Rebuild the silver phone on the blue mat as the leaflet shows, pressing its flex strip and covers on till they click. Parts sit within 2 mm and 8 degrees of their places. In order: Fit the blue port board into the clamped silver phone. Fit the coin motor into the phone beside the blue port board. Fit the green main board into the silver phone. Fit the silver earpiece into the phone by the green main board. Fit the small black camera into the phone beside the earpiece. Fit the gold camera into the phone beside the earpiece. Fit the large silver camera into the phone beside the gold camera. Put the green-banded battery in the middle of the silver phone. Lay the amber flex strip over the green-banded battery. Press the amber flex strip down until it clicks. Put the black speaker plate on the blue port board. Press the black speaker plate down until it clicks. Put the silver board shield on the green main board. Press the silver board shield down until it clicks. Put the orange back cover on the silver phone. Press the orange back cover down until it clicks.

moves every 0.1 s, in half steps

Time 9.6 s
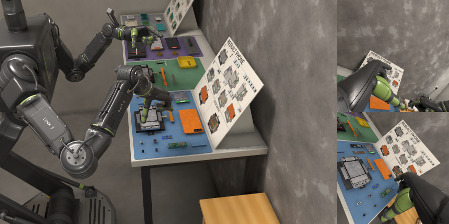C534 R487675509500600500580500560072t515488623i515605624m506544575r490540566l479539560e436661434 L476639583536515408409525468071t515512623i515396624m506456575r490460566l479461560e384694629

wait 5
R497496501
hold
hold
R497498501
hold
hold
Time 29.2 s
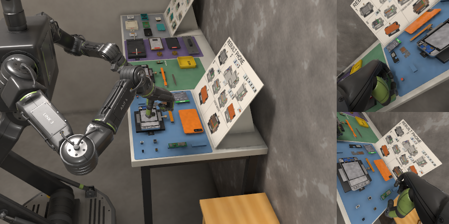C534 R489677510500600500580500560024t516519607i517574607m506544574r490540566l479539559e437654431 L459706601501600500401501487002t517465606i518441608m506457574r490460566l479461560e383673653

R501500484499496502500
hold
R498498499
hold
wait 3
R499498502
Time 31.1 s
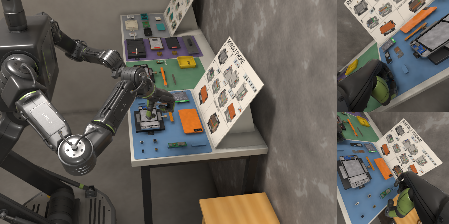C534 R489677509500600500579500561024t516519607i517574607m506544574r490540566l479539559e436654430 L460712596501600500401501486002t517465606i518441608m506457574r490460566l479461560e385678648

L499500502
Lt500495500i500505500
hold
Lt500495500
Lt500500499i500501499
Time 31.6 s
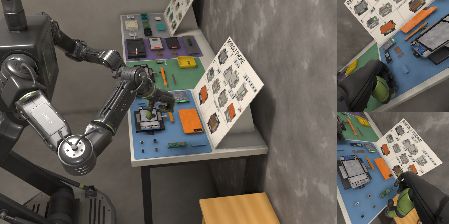C534 R489677509500600500579500561024t516519607i517574607m506544574r490540566l479539559e436654430 L460712596501600500401501486000t517463607i518443609m506457574r490460566l479461560e384678649

Lt501498497i501504497m500500498r500500498l500500498
Lm500500497r500500497
Lt501496498i501504498m500500497l501500497
Lt500497499i500503499m500500497r500500497
Lt500498499i500502499m500500497r500500497l501500498
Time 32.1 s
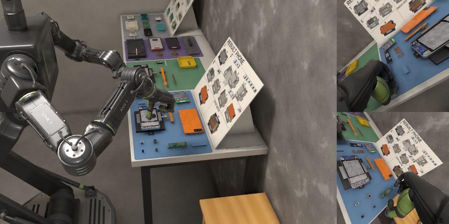C534 R489677509500600500579500561024t516519607i517574607m506544574r490540566l479539559e436654430 L460712596501600500401501486000t517464606i519444608m506457570r490460562l479461557e384678649

Ll500499498
Lm500499498r500499498
L498498499
L498494499
L498486499
L503466492
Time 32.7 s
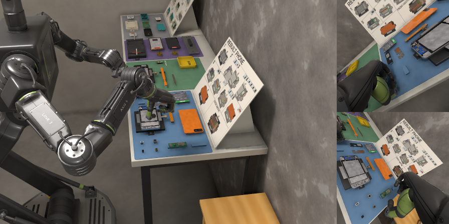C534 R489677509500600500579500561024t516519607i517574607m506544574r490540566l479539559e436654430 L460710596501600500401501486000t517464606i519444608m506456568r491459560l479460555e385678649

L510450485
L524444463
L539450442499500502500
L550470428
L556488420
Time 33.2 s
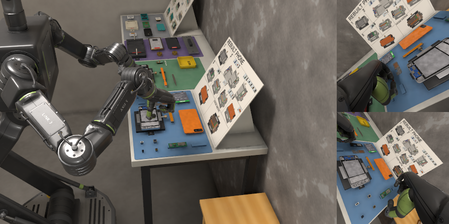C534 R489677509500600500579500561024t516519607i517574607m506544574r490540566l479539559e436654430 L471699582500600500401500486000t517464606i519444608m506456568r491459560l479460555e402681638

L554500418
L549508427
L531526453
L513538480t500497499
L502528497i501503499l500500499
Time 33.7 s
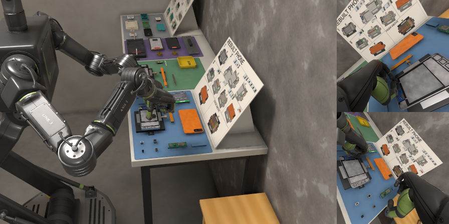C534 R489677509500600500579500561024t516519607i517574607m506544574r490540566l479539559e436654430 L480705568500600500401500486000t517464606i519444608m506456568r491459560l479460555e413684623

L499510502i500502499
hold
hold
Ll500500501
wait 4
L498500503
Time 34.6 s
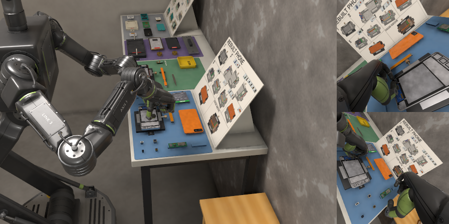C534 R489677509500600500579500561024t516519607i517574607m506544574r490540566l479539559e436654430 L480706568500600500401500486000t517464606i519444608m506456568r491459560l478460555e412684623

hold
L499498502
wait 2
L497500501
L497500501501500498500
L497502501
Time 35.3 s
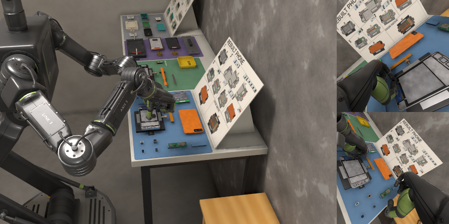C534 R489677509500600500579500561024t516519607i517574607m506544574r490540566l479539559e436654430 L480706568501600500401501486000t517464606i519444608m506456568r491459560l478460555e412684623

L499504502t500498499i500502499
L499502502t500499500i500501500
Lt500501500i500499500
L494494501t500502500i500498500
L493490500t500499500i500501500m500501507r500501506l501501505
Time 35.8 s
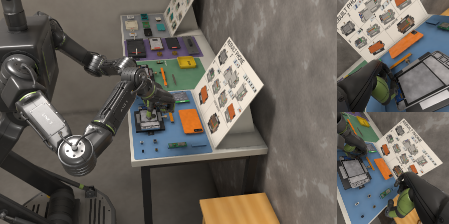C534 R489677509500600500579500561024t516519607i517574607m506544574r490540566l479539559e436654430 L480707568501600500401501486000t517464606i519443608m506456568r491459560l478460555e412684623

Lt501497499i501503499m500501505r500501504l501501503
Lt500495500i500505500m500500506r499501505l500501504
Lt500496500i500505500
Lt500497500i500504500l500500501
Lt500497500
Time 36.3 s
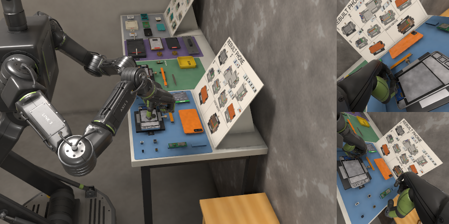C534 R489677509500600500579500561024t516519607i517574607m506544574r490540566l479539559e436654430 L480706568501600500401501486000t517460607i519448608m506456574r490460566l479461560e412684623

Lt500500499i500501499
L497502501t501498499i501503499m500500498r500499499l500500499e504496505
L497506501i501503498m500500497r500500497l500500498
Lm500500497l501500497
L498500499t500498499m500500497r500500497
L499500502m500500497l501499498
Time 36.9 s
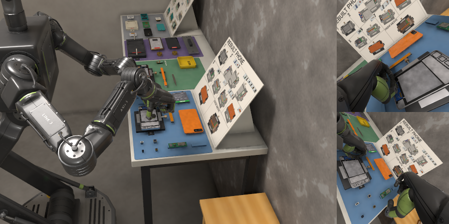C534 R489677509500600500579500561024t516519607i517574607m506544574r490540566l479539559e436654430 L480707568501600500401501486000t518460606i520449608m507456571r490460563l479461557e412684623

L499500504r500499498
L498498506m500500498l500499499
L495498504i500502499r500499499l500500499
L493498500l500500499
L494498498
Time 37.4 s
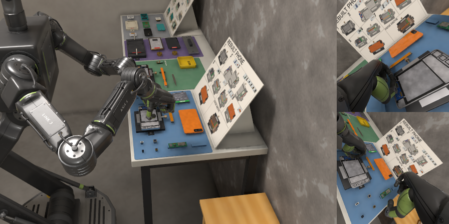C534 R489677509500600500579500561024t516519607i517574607m506544574r490540566l479539559e436654430 L479707569501600500401501486000t518460606i519449608m507456568r490459561l479460555e411684624

L498500496t500499499
L502500497
L503498502
L501498506
L498500506i500501499
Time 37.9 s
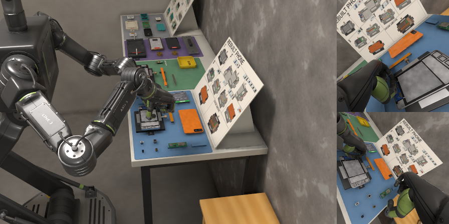C534 R489677509500600500579500561024t516519607i517574607m506544574r490540566l479539559e436654430 L480707568501600501401501486000t517461606i519449607m507456568r490459561l478460555e412684624

L495500504
hold
L498498499
L498498499
hold
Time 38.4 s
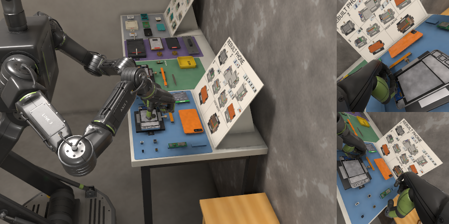C534 R489677509500600500579500561024t516519607i517574607m506544574r490540566l479539559e436654430 L480707568501600500401501486000t517460606i519449607m507456568r490459561l478460555e412684624

hold
R502496501500494500500t501511500i501490501 L497492501
R506496502501486498500t500502500i500498500 L497482501
R511496502501478498500t500503500i500496500 L498466503500502500500t500504501i499495501m500500501r500500501l501500501
R513496502500472500500t500501500i500495500 L498450506t499513501i498484501m500500502r500500502l500500502
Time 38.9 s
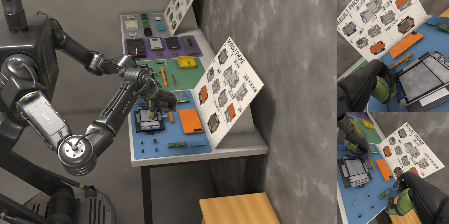C534 R491677509500600500572500569018t517524607i517570608m506544574r490540566l479539559e437653430 L479704569501600501401501487000t517461606i519448607m507456568r490459561l479460555e413683624

R517496504500468500500i501495500 L500426507500504500500t499519501i497478500
R517496504500466500500t501503500i501495500 L499408509500506500500t499517501i498481500m500500502r500500502l500500502
R517496504500466500500t500504500 L497400512500506500500m500500505r500500502l500500502
R517496504501466498500t501503500 L495406518499508502500t500504500i500497500r500500502
R517496504501466498500t501503500 L494432530499516502500t500501499r500500502e516464527
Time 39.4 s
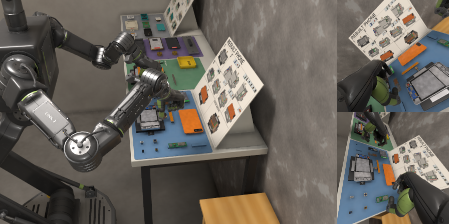C534 R496677510500600501547499588010t517528607i518564608m506544574r490540566l479539559e440653433 L479681572501600500400501492025t516481607i517425608m507456574r490459564l478460558e422675624

R515496503498466499500t500500499i500498499 L493462543500526500500
R514498504498466499500t500501500i499500500 L492484552500532500500r500501501l501501501
R514500504500466500500t500501499i500498499 L491496557499534502500
R513500502500466500500t500501500i500501500 L493502558499534502500
R513504502500466500500 L494504556500532500500
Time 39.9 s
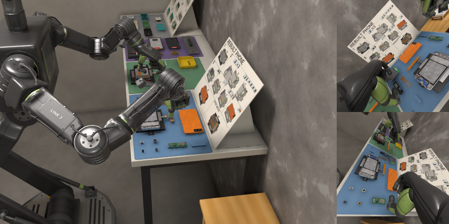C534 R501677511499600501516499599008t518530606i518563607m506544574r490540566l479539559e446652440 L478676585500600500402500521025t516481606i517425608m507456575r490460566l479461559e414670639

R515516503500468500500 L494504544500528500500
R518532502498472499500 L495502533500520500500
R514560500498480499500 L496500521500512500500
R508584498500486500500
R506590499501490498500 L499498502
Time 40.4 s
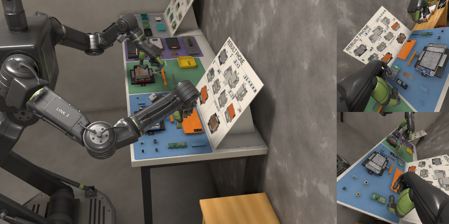C534 R505690511499600501492499600008t518530606i518564607m506544574r490540566l479539559e448656448 L477677593500600500407500537025t516481606i517425608m507456575r490460566l479461559e407669646

R504584501499490497500
R503566499498492499500
R500546500500494500500 L497498501
R500524500
R499508502
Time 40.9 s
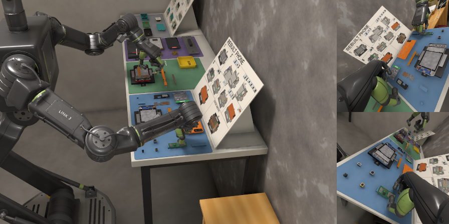C534 R506706511499600501486499599008t518530606i518564607m506544574r490540566l479539559e448661452 L477677593500600500407500537025t516481606i517425608m507456575r490460566l479461559e407669646

hold
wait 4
L499498497
hold
hold
hold
